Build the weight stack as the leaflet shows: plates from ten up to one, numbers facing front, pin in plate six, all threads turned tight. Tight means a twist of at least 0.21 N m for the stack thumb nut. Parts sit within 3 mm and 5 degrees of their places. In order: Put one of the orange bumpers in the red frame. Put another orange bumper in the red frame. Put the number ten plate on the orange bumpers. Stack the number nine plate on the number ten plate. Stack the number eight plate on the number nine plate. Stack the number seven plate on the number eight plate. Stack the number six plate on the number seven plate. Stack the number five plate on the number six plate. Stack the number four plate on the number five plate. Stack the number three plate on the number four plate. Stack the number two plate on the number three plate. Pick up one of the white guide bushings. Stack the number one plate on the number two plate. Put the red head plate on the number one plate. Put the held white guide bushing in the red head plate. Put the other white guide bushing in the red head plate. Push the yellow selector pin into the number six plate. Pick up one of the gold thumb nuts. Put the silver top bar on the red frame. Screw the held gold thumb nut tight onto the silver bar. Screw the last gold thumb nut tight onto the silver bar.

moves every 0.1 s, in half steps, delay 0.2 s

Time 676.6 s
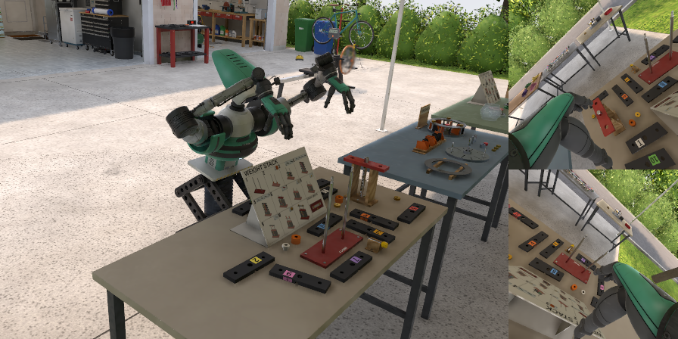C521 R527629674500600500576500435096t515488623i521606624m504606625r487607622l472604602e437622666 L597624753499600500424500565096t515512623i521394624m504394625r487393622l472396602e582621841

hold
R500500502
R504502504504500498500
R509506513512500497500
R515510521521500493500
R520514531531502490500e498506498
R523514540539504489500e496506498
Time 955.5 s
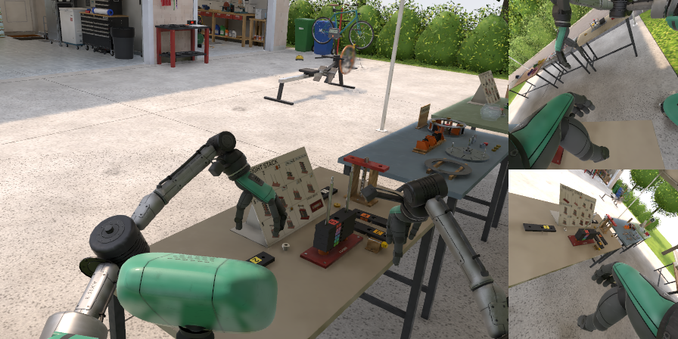C521 R583635479501600501515499599072t515503624i521590626m504590625r487591621l472591608e603633387 L506638499499600496402500520076t515499625i521408626m504408625r487408622l472406608e437625451

B505487505
B506484507
B507481508
B509478509
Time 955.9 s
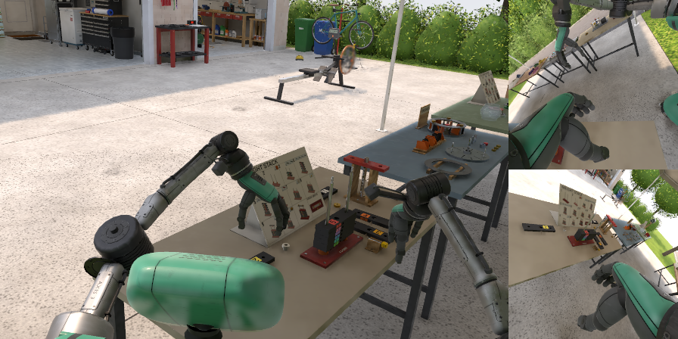C521 R586635481501600501514499599072t515503624i521590626m504590625r487591621l472591608e606633389 L508638501499600496402500519076t515499625i521408626m504408625r487408622l472406608e439625451

B511474510
B512471512
B513468513
B514466514
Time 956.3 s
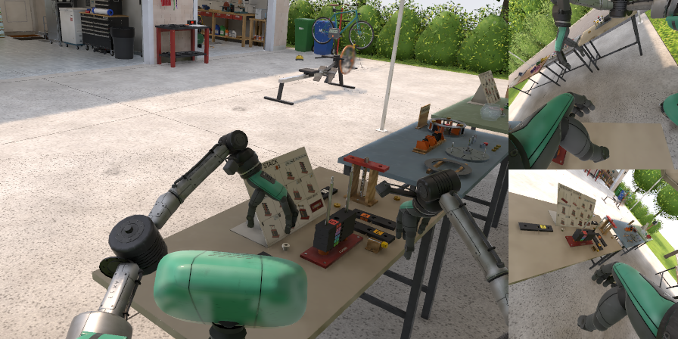C521 R593635487501600501511499599072t515503624i521590626m504590625r487591621l472591608e618633396 L515638504500600496401500516076t515499625i521408626m504408625r487408622l472406608e448625453

B516463515
B517460517
B518456518
B519454519
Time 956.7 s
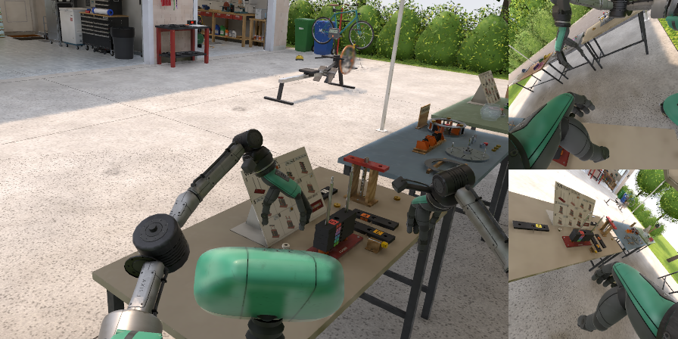C521 R602635494501600501507499600072t515503624i521590626m504590625r487591621l472591608e628633403 L523638508500600496401500512076t515499625i521408626m504408625r487408622l472406608e457625454

B520451520
B521449522
B523446523
B524444523
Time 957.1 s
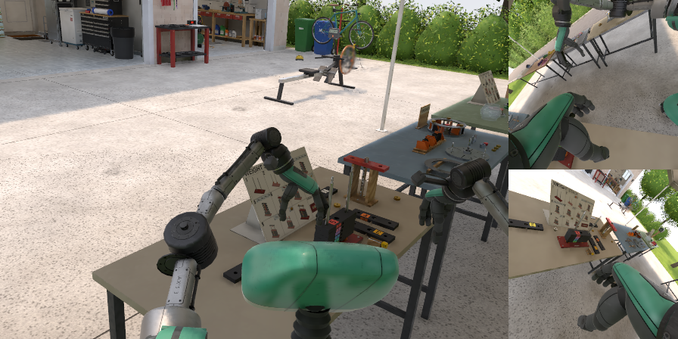C521 R615635506501600501502499600072t515503624i521590626m504590625r487591621l472591608e644633415 L535638516500600496400500507076t515499625i521408626m504408625r487408622l472406608e471625458

B525442524
B525440525
B526438526
B527436526
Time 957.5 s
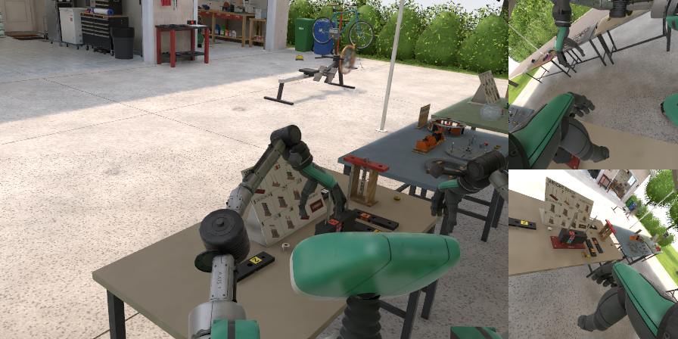C521 R630635523500600501494499600072t515503624i521590626m504590625r487591621l472591608e669633437 L550638527500600496400500499076t515499625i521408626m504408625r487408622l472406608e493625465

B528434527
B529432528
B530431529
B530430530
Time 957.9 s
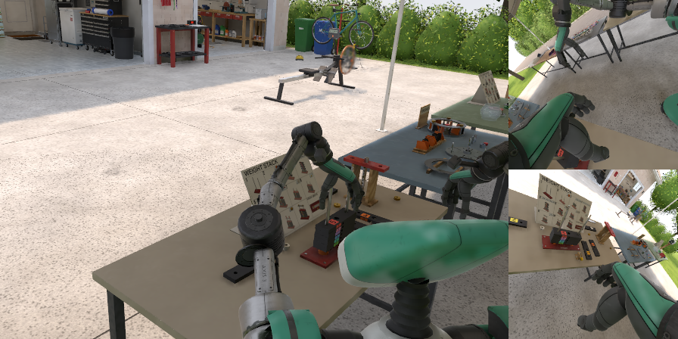C521 R645635541500600501486499599072t515503624i521590626m504590625r487591621l472591608e691633459 L565638539500600496400500492076t515499625i521408626m504408625r487408622l472406608e513625473

B530429530
B531428530
B532427530
B532426531
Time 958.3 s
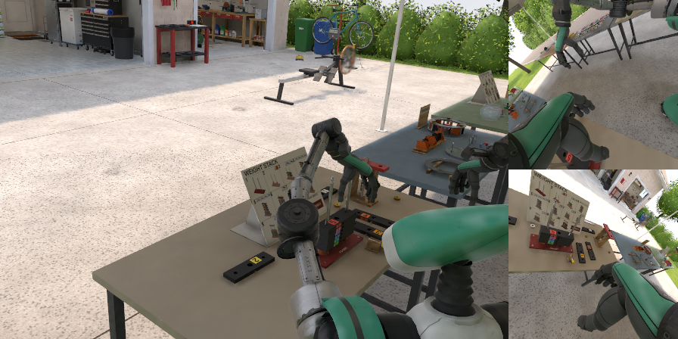C521 R658635560500600501479499598072t515503624i521590626m504590625r487591621l472591608e707633478 L578638552501600496401500484076t515499625i521408626m504408625r487408622l472406608e528625480

B532425531
B532425531
B532425531
B532425532
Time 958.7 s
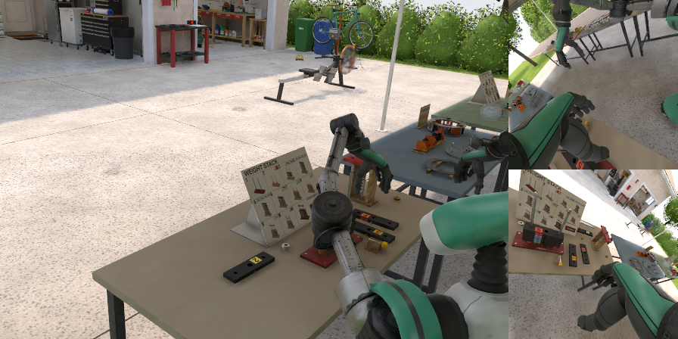C521 R671635584500600501470499596072t515503624i521590626m504590625r487591621l472591608e727633505 L593638568501600496403500476076t515499625i521408626m504408625r487408622l472406608e549625493

B533424532
B533424532
B532425531
B532426531
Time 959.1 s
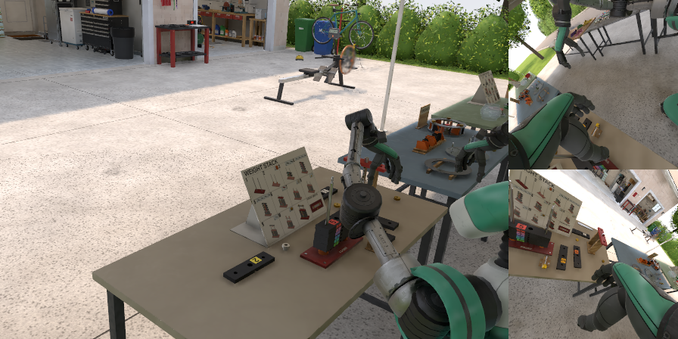C521 R683635608500600501462499592072t515503624i521590626m504590625r487591621l472591608e745633536 L606638586501600497406500467076t515499625i521408626m504408625r487408622l472406608e569625507

B532426530
B532426531
B531427530
B530429530
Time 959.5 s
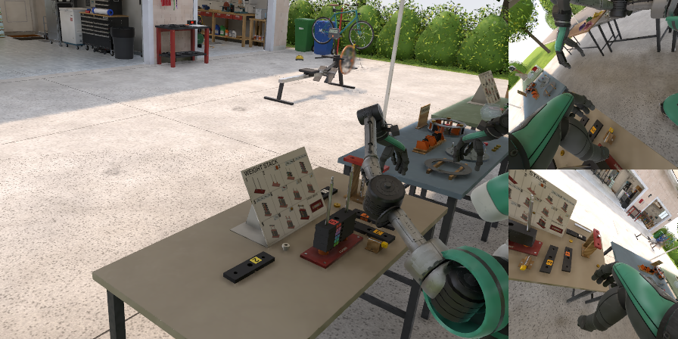C521 R692635634500600501454499589072t515503624i521590626m504590625r487591621l472591608e760633567 L617638605502600497409500459076t515499625i521408626m504408625r487408622l472406608e588625523

B530430529
B530431529
B529432528
B528434527
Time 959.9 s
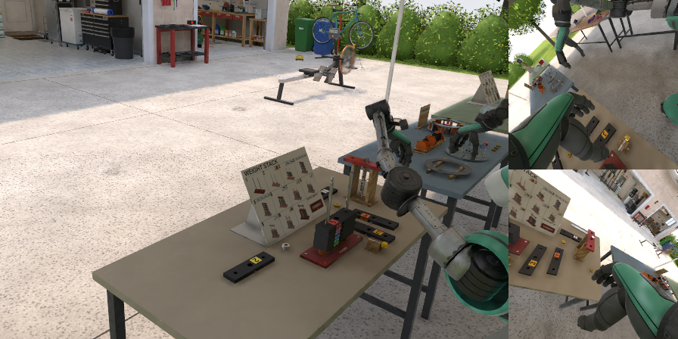C521 R699635659500600501447499585072t515503624i521590626m504590625r487591621l472591608e773633598 L627638624502600497413500451076t515499625i521408626m504408625r487408622l472406608e604625540

B527436527
B527437526
B526439525
B525441524
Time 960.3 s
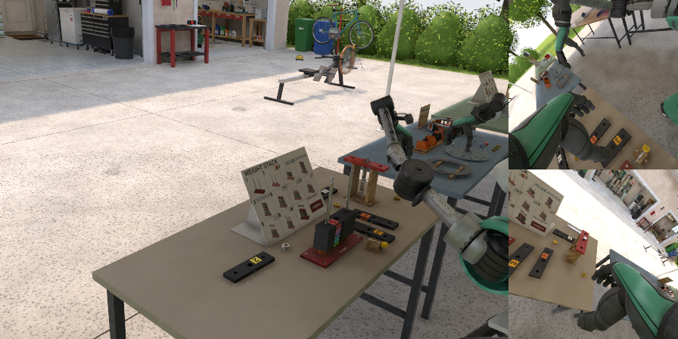C521 R703636683500600501440499580072t515503624i521590626m504590625r487591621l472591608e781633628 L634638642502600497417500445076t515499625i521408626m504408625r487408622l472406608e618625557

B523444524
B522446523
B522449521
B521451520
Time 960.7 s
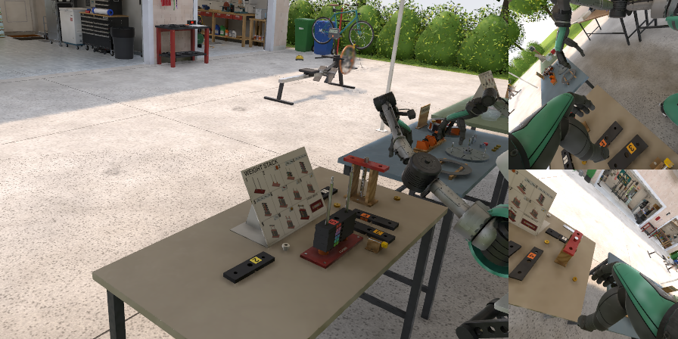C521 R705636704500600501435499576072t515503624i521590626m504590625r487591621l472591608e787633655 L639638658502600497421500439076t515499625i521408626m504408625r487408622l472406608e629625572

B519454519
B518456519
B517459517
B516461516
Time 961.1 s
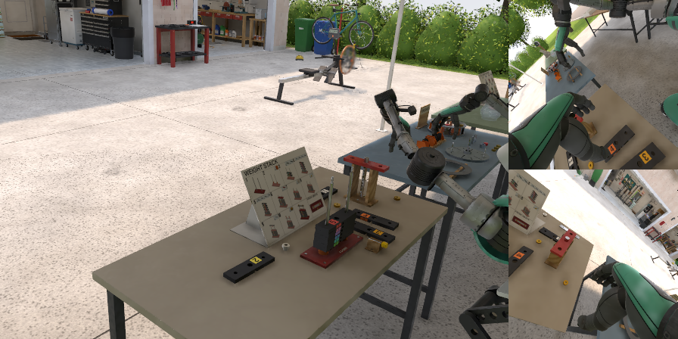C521 R705636723500600501430499572072t515503624i521590626m504590625r487591621l472591608e791633683 L642638674502600497425500434076t515499625i521408626m504408625r487408622l472406608e639625589

B514465514
B513468513
B512471512
B511474511
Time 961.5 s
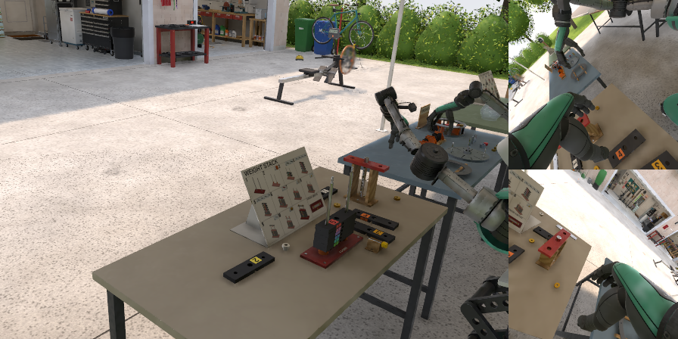C521 R705636736500600501427499569072t515503624i521590626m504590625r487591621l472591608e792633699 L644638684502600497427500431076t515499625i521408626m504408625r487408622l472406608e645625599

B509477510
B508481508
B507484507
B505487505
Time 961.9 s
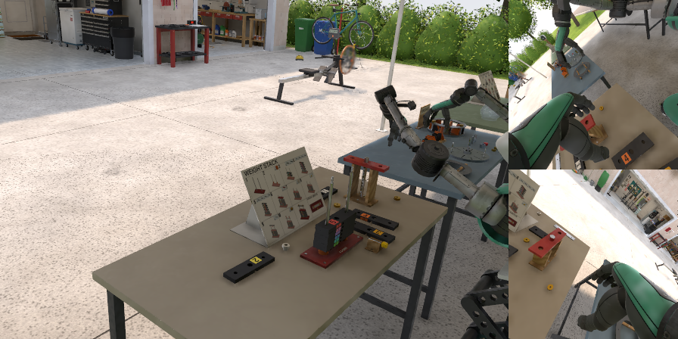C521 R705636745500600501425499567072t515503624i521590626m504590625r487591621l472591608e793633711 L645638691503600497430500429076t515499625i521408626m504408625r487408622l472406608e648625606

B503490504
B502494502
hold
hold
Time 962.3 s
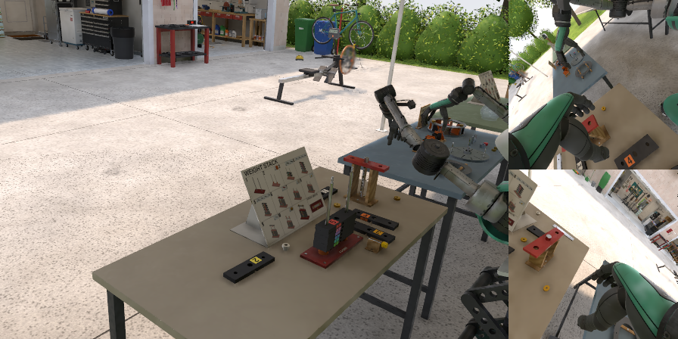C521 R705636748500600501425499566072t515503624i521590626m504590625r487591621l472591608e793633715 L646638694503600497430500428076t515499625i521408626m504408625r487408622l472406608e650625609

hold
L498516498
L496538498
L492570495
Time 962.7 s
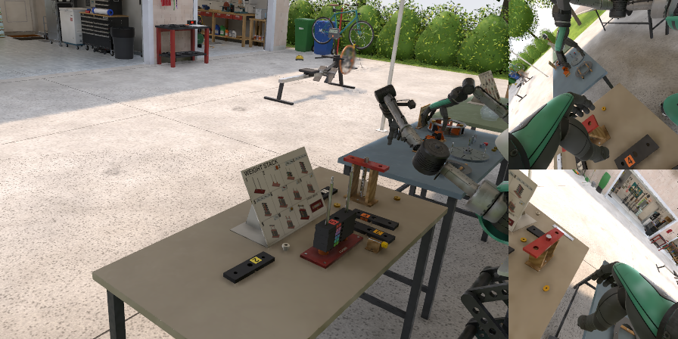C521 R704635748500600501425499566072t515503624i521590626m504590625r487591621l472591608e793633715 L646639693503600498430500428076t515499625i521408626m504408625r487408622l472406608e649625609

L486596493500498500500
L483618491e453560459
L483628491e461562459
L485634491500498500500e467564464
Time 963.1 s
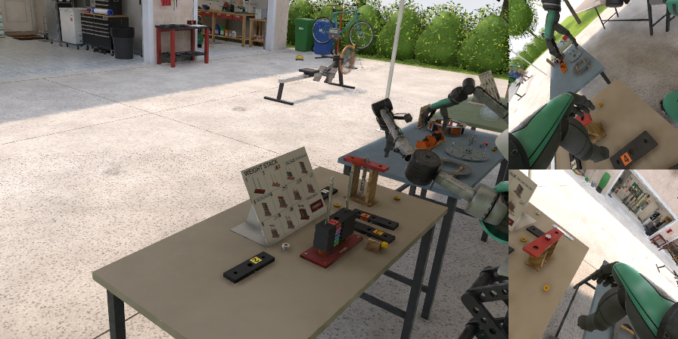C521 R705636748500600501425499566072t515503624i521590626m504590625r487591621l472591608e793633715 L644654693502600497431499428076t515499625i521408626m504408625r487408622l472406608e642632604

L485634491e474564468
L485636491e480564473
L483630491502498500500e486560477
L485626491e491558483
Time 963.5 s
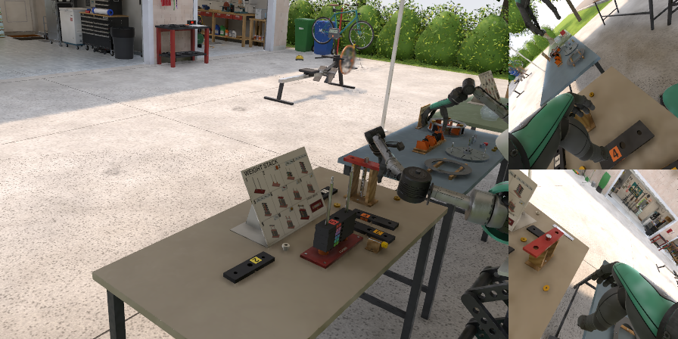C521 R705635748500600501425499566072t515503624i521590626m504590625r487591621l472591608e793633715 L640684691502600497432499427076t515499625i521408626m504408625r487408622l472406608e635648596

L487610491e495548488
L490584493
L492556495500498500500
L496524500
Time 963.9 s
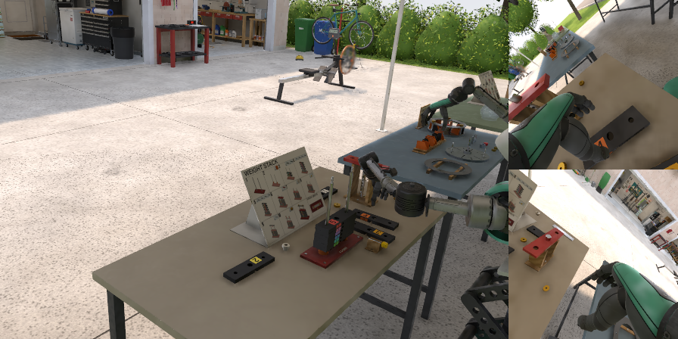C521 R705636748500600501425499566072t515503624i521590626m504590625r487591621l472591608e793633715 L638708689502600497432500426076t515499625i521408626m504408625r487408622l472406608e633658593

hold
L500498500
hold
hold
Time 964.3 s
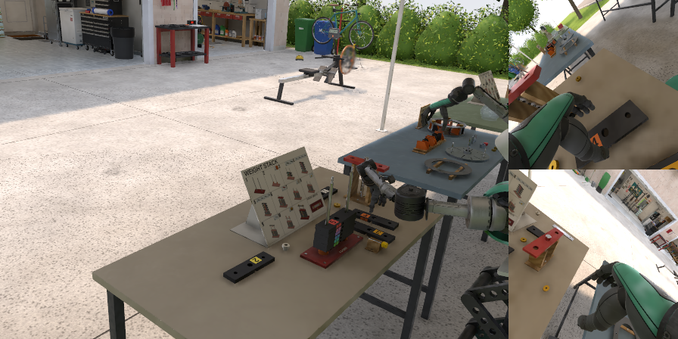C521 R705635748500600501425499566072t515503624i521590626m504590625r487591621l472591608e793633715 L637711689503600497433500426076t515499625i521408626m504408625r487408622l472406608e633660593

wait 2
L500512500t500497500i500503500m500503500r500503500l500502501
L500526500
L498546498l500502501
L496556498t500497500i500500499
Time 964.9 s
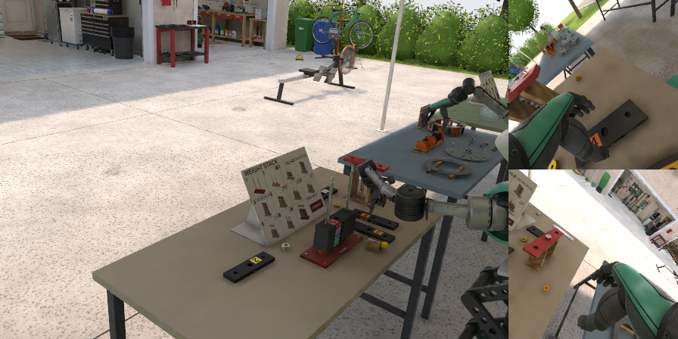C521 R705635748500600501425499566072t515503624i521590626m504590625r487591621l472591608e793633715 L637712689502600497433500426073t515497625i521409626m504409625r487409622l472407608e633660593

L498552500t500490500i500504500m500503500
L500538500t500499500i500499500m500501500
L500520500t500502500i500501500
Li500499500m500499500
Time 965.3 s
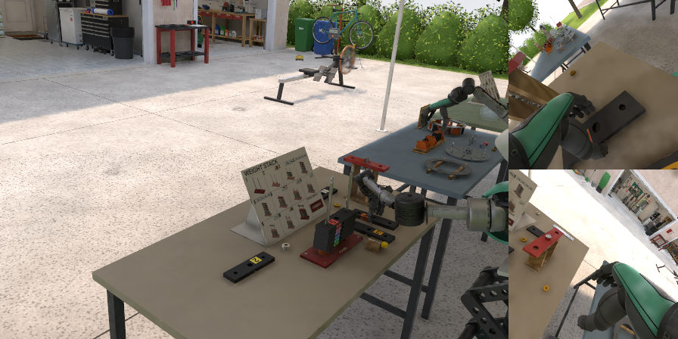C521 R704636748500600501425499566072t515503624i521590626m504590625r487591621l472591608e793633715 L636722688503600497433500426064t515491625i521412625m504412626r487411622l472409608e634665594

hold
hold
Lm500499500
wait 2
L502500500500502500500t500496500i500504500m500505500r500505500l500505501
L504500502
Li500504500m500505500r500505500l500505500
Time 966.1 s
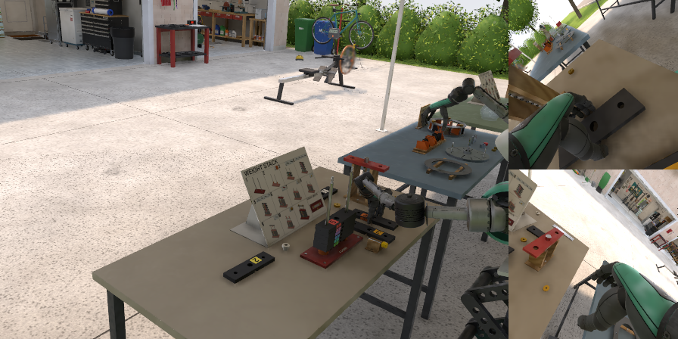C521 R705635748500600501425499566072t515503624i521590626m504590625r487591621l472591608e793633715 L636724688502600497433500426069t515495625i521411626m504411625r487411622l472409608e635667594

L500502500t500497500i500504500m500505500r500505500l500504500
Lt500497500i500504500m500505500r500505500l500504500
Lt500497500i500504500m500505500r500505500l500505500
Lt500496500i500505500m500505500r500505500l500504500
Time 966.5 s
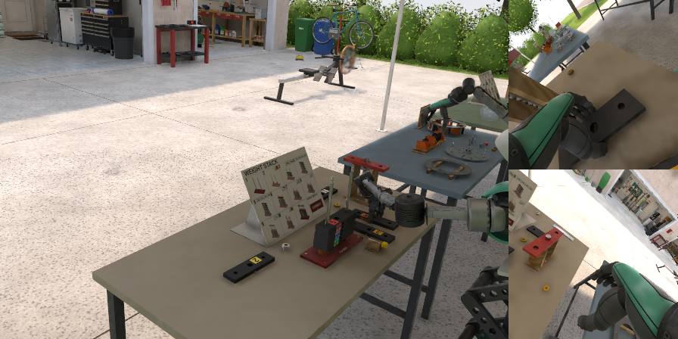C521 R705635748500600501425499566072t515503624i521590626m504590625r487591621l472591608e793633715 L637724689502600497432500427060t515491625i521416626m504416625r487416622l472415609e635667594

Lt500501500i500505500m500505500r500505500l500504500
Li500500499m500505500r500505500l500504500
Lt500494500i500503500m500501500
Lt501477497i500510499m500504499
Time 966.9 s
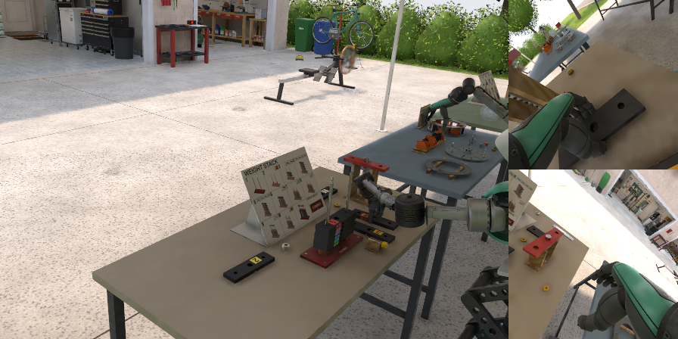C521 R705635748500600501425499566072t515503624i521590626m504590625r487591621l472591608e793633715 L637724689502600498432500427054t515489625i521420626m504421625r487423622l472421609e635667594

Lt503463491i500518497m500507498r501504499
Lt503460489i499520496m500510497r501506499
Lt503460489i499523495m500513497l500501500
Ll500503500
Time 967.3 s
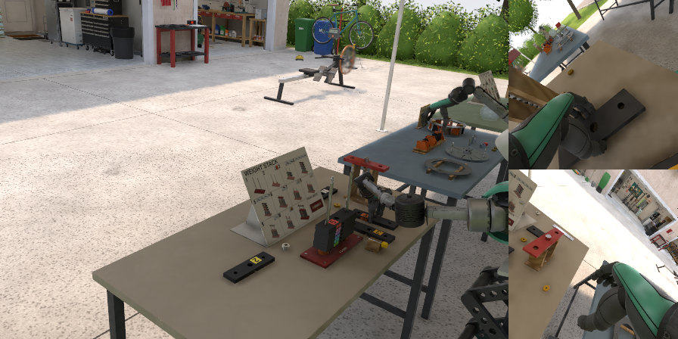C521 R705635748500600501425499566072t515503624i521590626m504590625r487591621l472591608e793633715 L637724689502600497432500427050t516487624i521421625m504422625r487423622l472424609e635667594

Lt502461489
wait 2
L500498500
L500494500
L500490500
L500484500e498486500
L500478500
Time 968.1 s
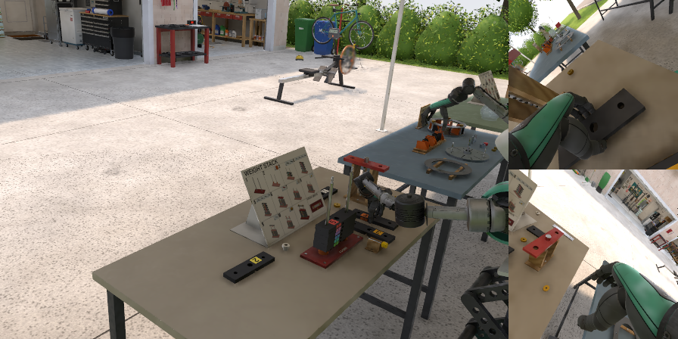C521 R705636748500600501425499566072t515503624i521590626m504590625r487591621l472591608e793633715 L637724689502600497432500427050t516487625i521421625m504422625r488424622l472427609e635667594

L502474500
L504476500
L502478500
L502474500
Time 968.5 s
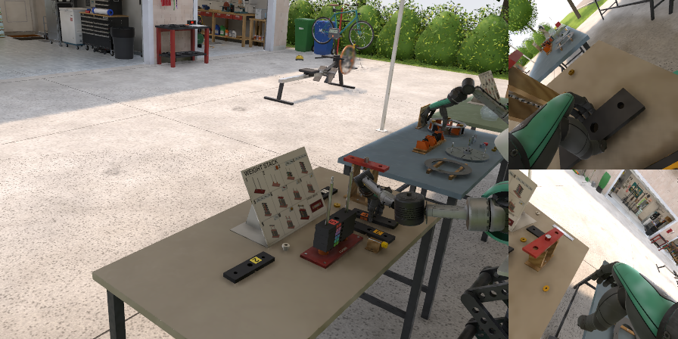C521 R704636748500600501425499566072t515503624i521590626m504590625r487591621l472591608e793633715 L636722689502600497432499426050t516487625i520421625m504422625r488424622l472427609e635665594

hold
hold
hold
hold
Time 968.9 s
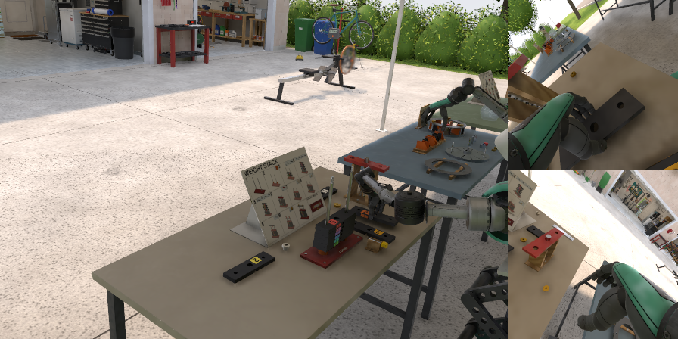C521 R704636748500600501425499566072t515503624i521590626m504590625r487591621l472591608e793633715 L637720689502600497432500427050t516487625i520421625m504422625r488424622l472427609e634664594

Lt501460488i500523495
hold
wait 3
L502490498
hold
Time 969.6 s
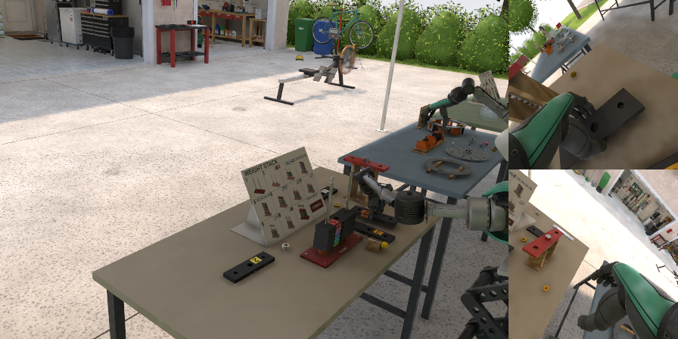C521 R704636748500600501425499566072t515503624i521590626m504590625r487591621l472591608e793633715 L637720689503600497432500427050t516487625i521421625m504422625r488424622l472427609e634664594

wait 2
R493506487500494500500t500498500i500502500m500502500r500502500l500503499 L502478500
R482518475500488500500 L502462500
R465534455500476500500 L502438500t500461488m501512497r500506498
R450548440500468502500 L502422498
R437558425500460502500 L502398498e496454500
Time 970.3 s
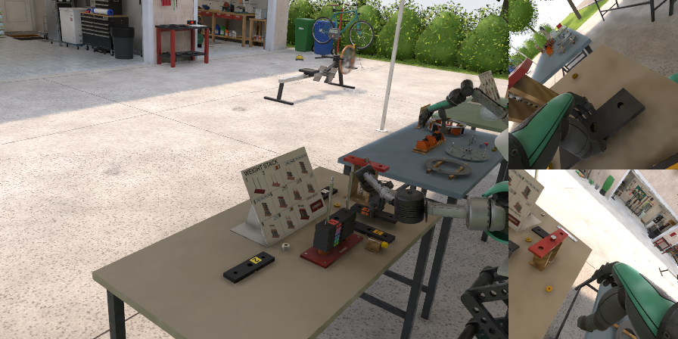C521 R700639744500600501419499559076t515502624i521592626m504592625r487593621l472594607e793634716 L637714689503600497432500426050t516487625i521421625m504422625r488424622l472427609e634662594

R430566417498456500500 L500382498e498446502
R428568415498454500500 L496374496500496500500e498442500
R428570415498454502500e463512509 L493376489500492500500e498446496
R426570415498454502500e457510509 L483376483500486500500e497446486
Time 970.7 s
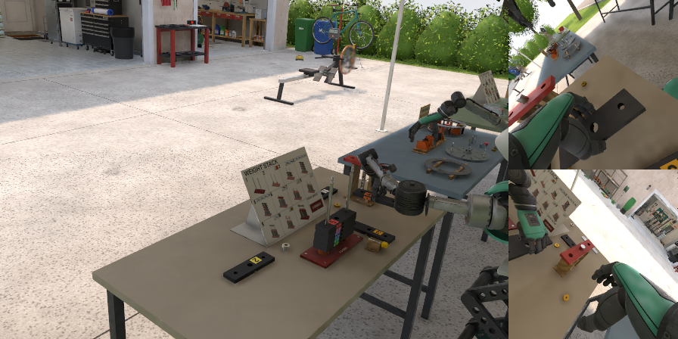C521 R688651731500600500407500537076t515501624i521592626m504592625r487593621l472594607e790636717 L637696689503600497432500426050t514487624i521421625m504422625r487423622l472427609e633655594

R426568415500454502500 L476376474500480500500e498446478
R426570413500454502500 L463386463500472500500e495450464
R426568413500454502500 L451394454500464502500e493450453
R428570415498454500500 L442408444500456500500e490458441
